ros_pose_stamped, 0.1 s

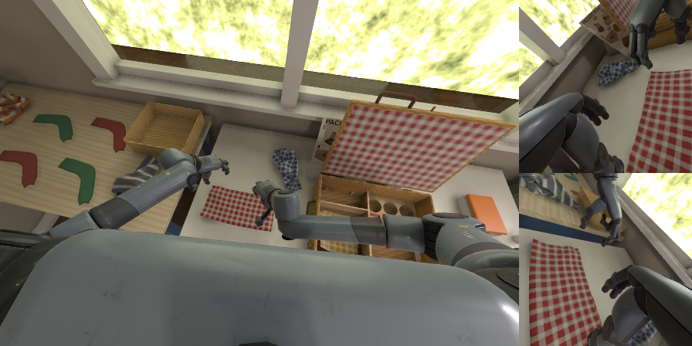R 361 16 886, -2 -3 -100, 82 57 -3, 67, tips 16 5 124, 27 89 125, 6 89 125, -13 40 66. L 444 218 888, -2 2 -100, -70 71 3, 68, tips 17 -5 124, 27 -89 125, 6 -89 125, -13 -40 66. Base. Head 6 63. Camera 113 6 1602, 45 5 -89, 10 -99 0
right_pose: {position: {x: 0.3609, y: 0.0160, z: 0.8862}, orientation: {x: -0.463, y: -0.886, z: 0.016, w: 0.002}}
right_gripper: {position: 0.0674}
right_thumb: {thumb_x: 0.0164, thumb_y: 0.0047, thumb_z: 0.1239}
right_index: {index_x: 0.0274, index_y: 0.0885, index_z: 0.1249}
right_middle: {middle_x: 0.0056, middle_y: 0.0887, middle_z: 0.1248}
right_ring: {ring_x: -0.0131, ring_y: 0.0402, ring_z: 0.0664}
left_pose: {position: {x: 0.4439, y: 0.2177, z: 0.8881}, orientation: {x: 0.378, y: -0.926, z: -0.015, w: 0.005}}
left_gripper: {position: 0.0675}
left_thumb: {thumb_x: 0.0166, thumb_y: -0.0046, thumb_z: 0.1238}
left_index: {index_x: 0.0274, index_y: -0.0886, index_z: 0.1246}
left_middle: {middle_x: 0.0056, middle_y: -0.0886, middle_z: 0.1247}
left_ring: {ring_x: -0.0131, ring_y: -0.0404, ring_z: 0.0664}
base: {forward: 0.0000, left: 0.0000, turn_left: 0.000}
head: {pan: 0.101, tilt: 1.098}

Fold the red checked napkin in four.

right_pose: {position: {x: 0.3514, y: 0.0274, z: 0.8842}, orientation: {x: -0.402, y: -0.916, z: 0.006, w: 0.002}}
right_thumb: {thumb_x: 0.0166, thumb_y: 0.0051, thumb_z: 0.1239}
right_index: {index_x: 0.0273, index_y: 0.0884, index_z: 0.1248}
right_middle: {middle_x: 0.0056, middle_y: 0.0885, middle_z: 0.1248}
right_ring: {ring_x: -0.0132, ring_y: 0.0406, ring_z: 0.0663}
left_pose: {position: {x: 0.4402, y: 0.2083, z: 0.8857}, orientation: {x: 0.319, y: -0.948, z: -0.005, w: 0.002}}
left_thumb: {thumb_x: 0.0167, thumb_y: -0.0047, thumb_z: 0.1238}
left_index: {index_x: 0.0272, index_y: -0.0884, index_z: 0.1245}
left_middle: {middle_x: 0.0056, middle_y: -0.0893, middle_z: 0.1246}
left_ring: {ring_x: -0.0133, ring_y: -0.0408, ring_z: 0.0663}
